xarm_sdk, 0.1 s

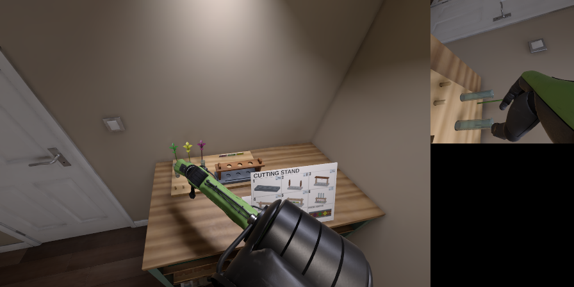R 567 -366 183, 37 -57 -73, 92 36 19, 15, tips 15 25 124, 15 68 126, 6 43 74, -10 40 66. Base. Head -49 40. Camera 106 -64 802, 51 -57 -64, -75 -66 0
arm.set_servo_cartesian([567.2, -365.7, 182.9, 165.6, 41.1, 101.7])
arm.set_gripper_position(137)
arm.move_thumb(15.1, 25.2, 124.3)
arm.move_index(15.2, 68.0, 125.6)
arm.move_middle(6.4, 43.3, 74.0)
arm.move_ring(-10.1, 40.2, 66.0)
base.move(0.0, 0.0, 0.0)
head.move(-48.6, 40.1)

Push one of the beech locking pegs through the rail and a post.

arm.set_servo_cartesian([589.0, -333.1, 171.6, 172.8, 46.6, 113.7])
arm.set_gripper_position(136)
arm.move_thumb(14.7, 25.1, 124.8)
arm.move_index(15.0, 68.4, 125.7)
arm.move_middle(6.3, 43.3, 74.0)
arm.move_ring(-10.1, 40.2, 66.1)
